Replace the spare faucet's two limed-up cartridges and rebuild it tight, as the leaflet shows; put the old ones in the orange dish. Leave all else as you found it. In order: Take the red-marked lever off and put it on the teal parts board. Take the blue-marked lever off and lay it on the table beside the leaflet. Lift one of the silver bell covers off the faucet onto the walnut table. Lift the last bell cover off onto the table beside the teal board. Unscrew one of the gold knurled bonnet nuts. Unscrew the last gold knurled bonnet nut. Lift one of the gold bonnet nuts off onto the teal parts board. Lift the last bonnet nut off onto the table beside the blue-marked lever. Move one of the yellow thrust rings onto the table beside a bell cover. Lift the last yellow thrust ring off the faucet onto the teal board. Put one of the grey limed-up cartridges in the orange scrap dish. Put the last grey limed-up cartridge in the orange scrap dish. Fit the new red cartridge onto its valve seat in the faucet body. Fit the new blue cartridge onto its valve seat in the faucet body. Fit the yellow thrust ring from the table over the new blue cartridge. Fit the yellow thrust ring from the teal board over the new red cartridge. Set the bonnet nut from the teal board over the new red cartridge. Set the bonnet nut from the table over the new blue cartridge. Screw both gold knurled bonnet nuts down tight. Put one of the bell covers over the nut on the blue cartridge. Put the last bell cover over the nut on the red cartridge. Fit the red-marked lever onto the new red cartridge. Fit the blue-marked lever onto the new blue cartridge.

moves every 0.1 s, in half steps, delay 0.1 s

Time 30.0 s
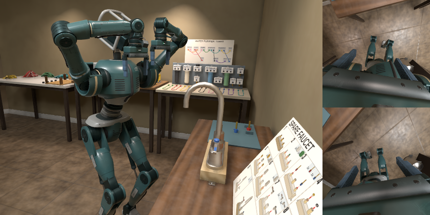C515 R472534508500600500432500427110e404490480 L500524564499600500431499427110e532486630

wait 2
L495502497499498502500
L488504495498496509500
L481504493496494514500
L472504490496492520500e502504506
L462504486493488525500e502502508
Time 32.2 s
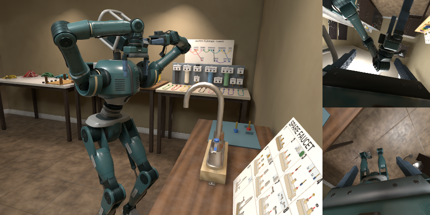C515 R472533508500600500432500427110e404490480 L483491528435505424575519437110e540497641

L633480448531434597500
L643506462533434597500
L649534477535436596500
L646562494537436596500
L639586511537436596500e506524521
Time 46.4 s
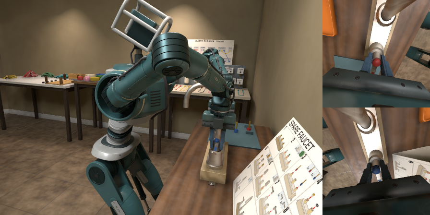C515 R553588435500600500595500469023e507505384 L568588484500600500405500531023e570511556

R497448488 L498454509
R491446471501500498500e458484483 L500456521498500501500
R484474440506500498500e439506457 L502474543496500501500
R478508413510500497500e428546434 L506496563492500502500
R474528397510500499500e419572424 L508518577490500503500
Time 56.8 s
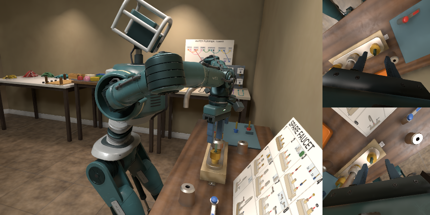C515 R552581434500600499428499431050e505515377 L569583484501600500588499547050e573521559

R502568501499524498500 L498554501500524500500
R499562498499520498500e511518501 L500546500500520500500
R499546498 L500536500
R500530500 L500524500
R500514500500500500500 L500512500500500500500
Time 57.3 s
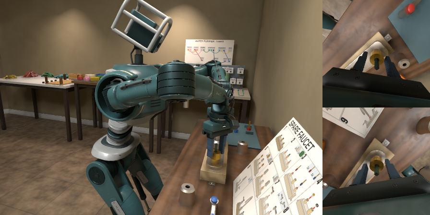C515 R553597436500600500416500446050e511521378 L568596484500600500596500529050e575527557

hold
hold
R500500500500500500460 L500500500500500500460
R500500500500500500460 L500500500500500500460
R500500500500500500460 L500500500500500500460
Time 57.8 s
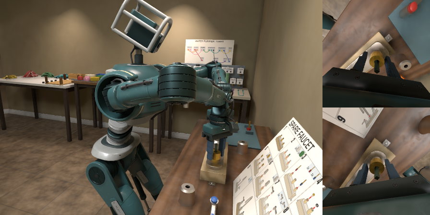C515 R553598436500600500416500446044e511522378 L568597484500600500596500529045e575528557

R502500501501500498463 L498500499500500500462
hold
hold
R502500501500478500500 L498500499500478500500
R502500501500452500500 L498500499498452501500
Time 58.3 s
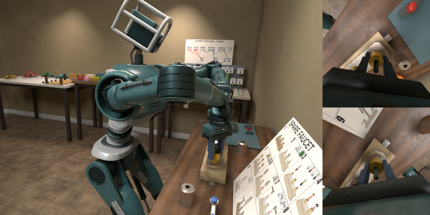C515 R553598436500600500417500445036e511522378 L568597484501600500595499530036e575528557

R502500501500422500500e502506499 L498500499499422502500e499490498
R502500501501398502500 L498500499499400502500
R502500501501386502500e502508499 L498500499499386502500
R502500501501384502500 L498500499498386501500e498488499
R502500501501384502500 L498500499496386501500
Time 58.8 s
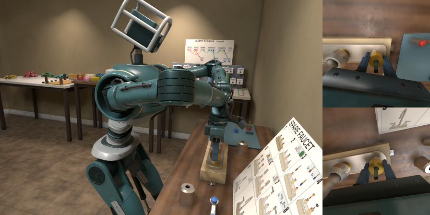C515 R553598436500600500483500401036e510524377 L568597484501600501543499590036e575526557

R503500503501384502500 L498500501496386501500e497488503
R503500503500384500500e502506499 L498500501496384501500
R503500503500384500500 L498500501496384501500
R503500503500384500500 L498500501496386501500e496488501
R503500503500382500500e502506499 L498500501496386501500
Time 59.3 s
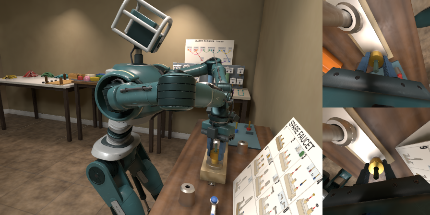C515 R553598435500600500583500444036e510526376 L568597484500600501435499576036e574522555

R501500504500382500500 L499500502496384501500
R502500506501384502500 L499500502496384501500
R502500506501384502500e502506499 L499500502498386501500e494484500
R501500504501384502500 L497500503498386501500
R501500504501382502500 L497500503498386501500
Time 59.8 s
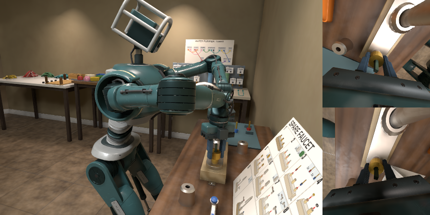C515 R553598435500600499590500544036e510528376 L568597484500600500402500482036e573518555

R501500504501384502500e502504499 L497498503498386501500e493478498
R499500504501384502500 L497498503498386501500
R499500504501384502500 L496498501499384502500
R499500504501384502500e502506501 L494498502499386502500e493480496
R499500504501382502500 L494498502496386501500
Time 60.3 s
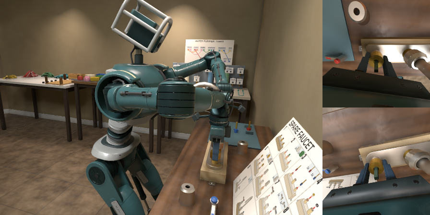C515 R553598435501600500507500600036e510530375 L568597484500600501466501406036e571513553

R499500504499384502500 L494498502496386501500e490476495
R499500504499392502500 L494498502496392501500
R499500504501430502500 L496498499496432501500
R501500504500472500500 L496498499496474501500
hold
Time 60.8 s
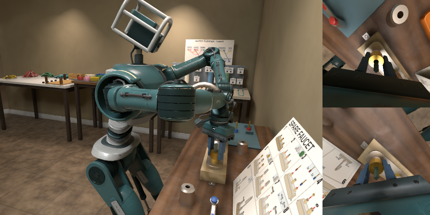C515 R553598435500600500439500580036e510531375 L568597484500600501537501407036e570510551

R501500504500498500500
hold
hold
R501500502500522500511e501492502 L496498499496524501511
R501500502500548500500 L498498499496550501500
R501500502500578500500 L502500499498578501500e505512509
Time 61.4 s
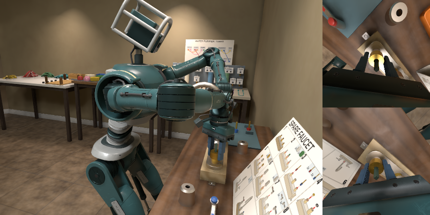C515 R553598436500600500448500585041e510531375 L568597484500600501527501404046e570510551

R500500500499600498500 L502500499500600500500
R499500498499612498500 L500500500501612498500
R499500498500614500500e499492502 L498502501499614498500e507518510
R500500500500614500500 L500502500500614500500
R500500500499614498500 L500500500502614499500
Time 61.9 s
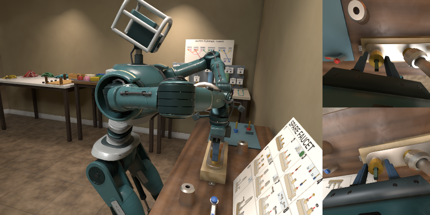C515 R553598436500600500547500588047e510529376 L568597484500600500430499428047e572516554

R500500500499614498500e501492502 L500500500501614498500e506516505
R502500499500616500500 L500500500501614498500
R502500499500616500500 L500500500502616499500
R500500500500614500500e501492502 L500500500502614499500e504516505
R498500501499614498500 L500500500500614500500
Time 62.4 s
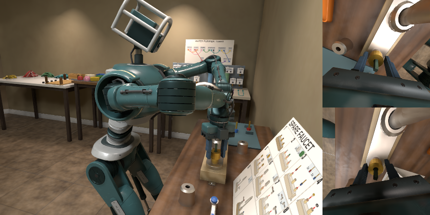C515 R554598436500600500600500503047e510528376 L568597484500600500403500524047e573520556

R498500501499614498500 L500500500500614500500e503512503
R500500500500614500500 L500500500501614498500
R502500499500614500500e501490502 L500500500501614498500
R500500500500614500500 L500502500502614499500
R500500500499616498500e499488502 L502500499500614500500e502508506
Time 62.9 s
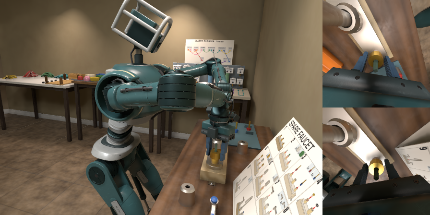C515 R553598436500600500553500415047e511525377 L568597484500600500472500596047e574524556

R500500500499616498500 L500500500500616500500
R500500500500614500500 L498500501499616498500
R500500500502614499500e499490502 L498500501499614498500e502510506
R499500498499614498500 L500500500501614498500
R500500500499614498500 L500500500502614499500
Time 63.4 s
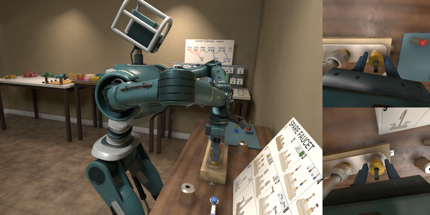C515 R553598436500600500453500412047e511523378 L568597484500600500569500572047e575527557

R500500500500604500460 L500500500502604499460e502510499
R500500500500546500460 L502500499500546500460
R500500500500480500460 L500500500500480500460
R501500502502428499463e499502498 L500500500498428501463e498490499
R501500502501398502500 L498500501498400501500
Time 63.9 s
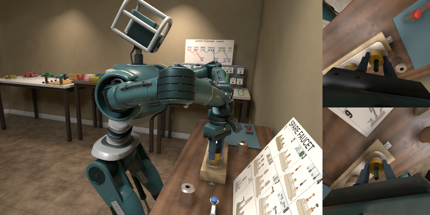C515 R553598436500600500437500423036e510523377 L568597484500600500582500557036e575527557

R501500502501386502500 L498500501499386502500
R500500500501384502500e499508498 L498500501499384502500e498488499
R500500500501384502500 L498500501499386502500
R500500500501386502500 L498500501496386501500
R500500500499386502500e502508499 L500500500496386501500e497486503
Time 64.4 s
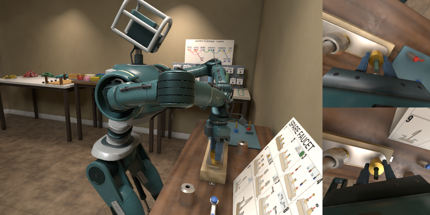C515 R553598436501600500535500406036e510525376 L568597484501600501492499600036e574525556

R500500500499386502500 L500500500496384501500
R500500500499386502500e502504499 L500500500496384501500
R500500500499384502500 L500500500496386501500
R500500500499384502500 L500500500496386501500e496486499
R500500500499386502500 L500500500496386501500
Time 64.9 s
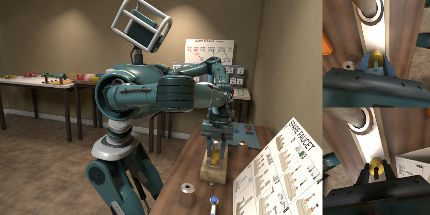C515 R553598436501600500599499484036e510527376 L568597484500600501410499543036e573521555

R501500502499386502500e502502501 L500500500498386501500e496482499
R501500502499386502500 L500500500498386501500
R501500502499386502500 L500500500498384501500e494484495
R501500502499386502500e502504501 L500500500498386501500
R501500502499384502500 L500500500498386501500
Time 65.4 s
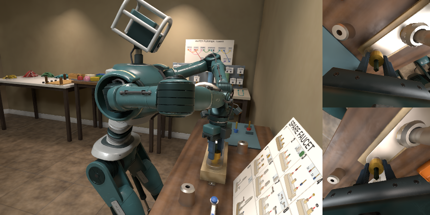C515 R553598435501600500564499577036e510529375 L568597484500600501417500444036e572516554

R501500502499384502500e502504501 L500500500498386501500e493480498
R501500502499386502500 L500500500496386499500
R501500502499386502500e505502503 L500500500496386499500e493478496
R501500502499384502500 L500500500496384501500
R501500502499392502500 L500500500496392501500e490478495
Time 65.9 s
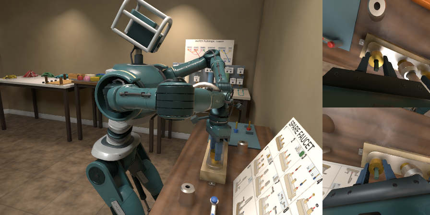C515 R553598435501600501465499594036e510530375 L568597484500600501508501400036e570511552

R501500502499432502500 L500500500496432501500
R501500502498474501500
L500500500498496499500
hold
hold
R501500502498522501511 L500500500498522499511
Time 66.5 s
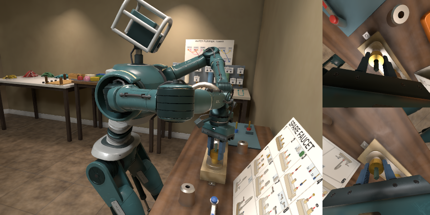C515 R553598435500600501439500579036e510531375 L568597484500600501537501407036e569509551

R501500502498548501500e503490503 L500500500498548499500
R500500500498578501500 L500500500498578499500
R501500498499602498500 L499500498499600498500
R499500498499612498500e501494502 L500500500502612499500e508520506
R500500500500614500500 L502500499502614499500
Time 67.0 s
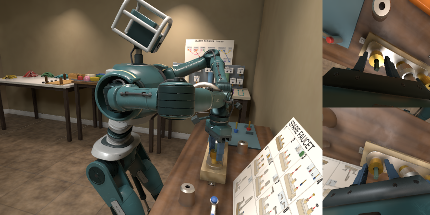C515 R553598435500600500486500599047e510530375 L568597484500600500486500401047e571513553

R501500502500616500500e501490502 L500500500500614500500
R500502500500616500500 L500500500499614498500e504516507
R500500500499614498500 L500500500501614498500
R500498500499614498500 L500500500501614498500
R500500500500614500500e501492502 L500500500502614499500e506514505
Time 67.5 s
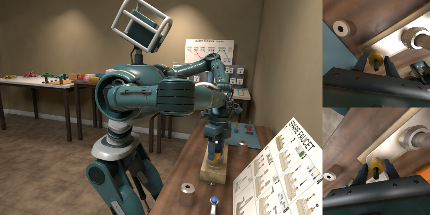C515 R553598435501600500585500553047e510528376 L568597484500600500404500473047e573519555

R500500500500614500500 L500500500502614499500
R500500500500616500500 L500500500502614499500
R500500500500614500500e501492502 L500502500500614500500e502514501
R500500500500614500500 L500500500499614498500
R500500500499614498500 L500500500499616498500
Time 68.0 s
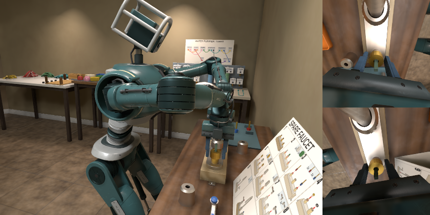C515 R553598435500600500588500453047e510526376 L568597484500600500428500569047e574522556

R500500500499614498500e499490502 L500500500502616499500e503512503
R499500498500616500500 L500500500502614499500
R500500500500616500500 L500500500499614498500e501508504
R500500500500614500500 L500500500499614498500
R500500500499614498500e502488506 L500500500501614498500
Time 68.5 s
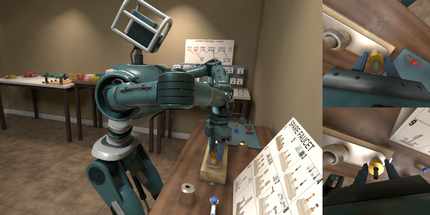C515 R553598435500600500514500401047e510525377 L568597484500600500514500599047e574525557

R500500500499614498500 L500502500502614499500
R500500500499614498500 L500500500500614500500e501508504
R500500500500604500460 L500500500500604500460
R500500500500548500460 L500500500500548500460
R500500500500480500460e497498497 L500500500500480500460
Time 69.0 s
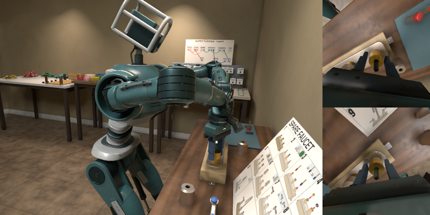C515 R553598436500600500423499436046e510522378 L568597484500600500591500540043e575528557

R500500500500426500462 L500500500500426500463
R500500500501398502500e499506498 L500500500500398500500e499486496
R500500500501388502500 L500500500498388501500
R500500500501386502500 L500500500498386501500
R500500500501384502500e499506498 L500500500498386501500e498488499
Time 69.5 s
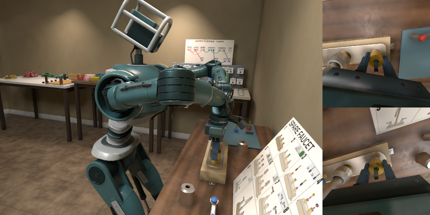C515 R553598436500600500483500401036e510524377 L568597484500600501543499590036e575526557

R500500500501384502500 L500500500498386501500
R500500500499386502500 L500500500498386501500e497486497
R500500500499386502500 L500500500496384501500
R500500500499386502500e502506499 L500500500496384501500e496486501
R499500498499386502500 L500500500496386501500
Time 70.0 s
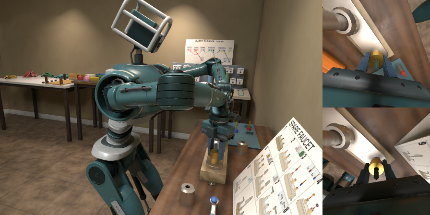C515 R553598436501600500577500436036e510526376 L568597484500600501443499582036e574522556

R499500498499384502500e499504498 L500500500496386501500
R499500498499384502500 L500500500498386501500e496484499
R500500500499386502500 L500500500498384501500
R500500500499386502500 L500500500498386501500
R500500500499386502500e502504499 L500500500498386501500e493480498
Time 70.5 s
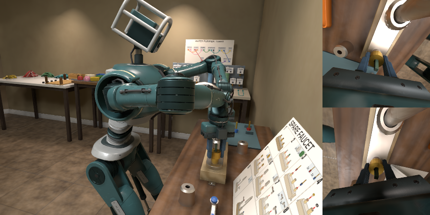C515 R553598436501600500594499535036e510529375 L568596484500600501400500492036e573519555

R500500500499386502500 L500500500498386501500
R500500500499384502500e502502501 L500500500498384501500
R500500500499384502500 L500498500498384501500
R500500500499386502500 L500498500498386501500e493478496
R500500500499386502500 L500498500498386499500
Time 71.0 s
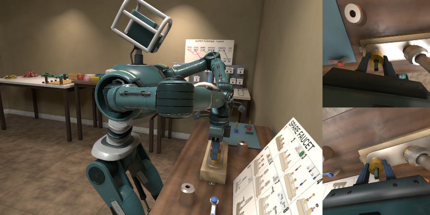C515 R553598435501600501527499596036e510530375 L568596484499600501448501415036e572515554

R500500500498384501500e502500501 L500498500496386499500
R500500500498392501500 L500498500496394499500
R500500500498432501500 L500498500498432499500e493484496
R500500500498474501500 L500498500498474499500
hold
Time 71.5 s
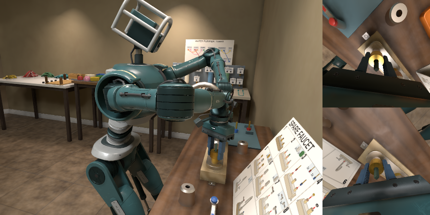C515 R553597435500600501439499579036e510531375 L568596484500600501537501407036e570510551

hold
R500500500498522501511 L500498500498522499511
R500500500498548501500 L499498498498548499500
R500500500498578501500e503492503 L500500500498578499500e505514509
R500500500498600501500 L500502500500600500500
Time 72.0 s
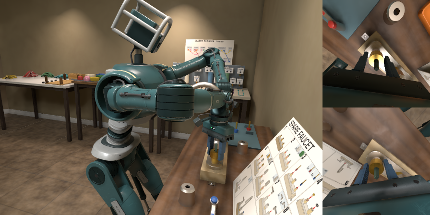C515 R553597435500600501459499591047e510531375 L568596484500600500515500401047e570511553

R502500499499612498500 L500502500502612499500
R502500499499614498500e501492502 L502500499501614498500e507518508
R500500500500616500500 L500500500499614498500
R498500501500616500500 L500500500502614499500
R500500500500614500500e501492502 L500500500502614499500e505516503
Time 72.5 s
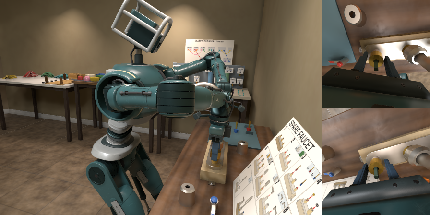C515 R553597435500600500547500588047e510529375 L568596484500600500431500428047e572516555

R499500498499614498500 L500500500502616499500
R500500500499614498500 L498500501500616500500
R500500500500616500500e501492502 L500502500500614500500e504514505
R500500500500616500500 L500500500499614498500
R500500500500614500500 L500500500501614498500
